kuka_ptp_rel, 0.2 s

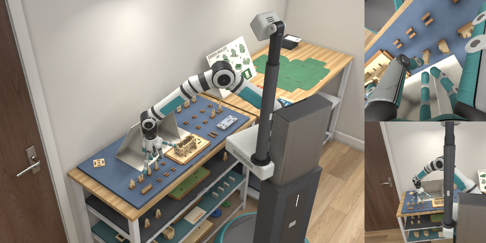R joints -62 42 86 -6 56 48, 354 510 104, 3 -12 -99, 95 30 0, 20, tips 0 -18 146, 113 -37 129, 11 15 147, -11 14 146, -113 -37 129. Torso joints 697. Base. Camera -1073 1237 1461, 69 -43 -58, -54 -84 -1

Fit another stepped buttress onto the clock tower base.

PTP_REL {A1 0.00, A2 1.06, A3 -0.09, A4 -0.07, A5 -0.96, A6 0.12}
GRIP(20.7)
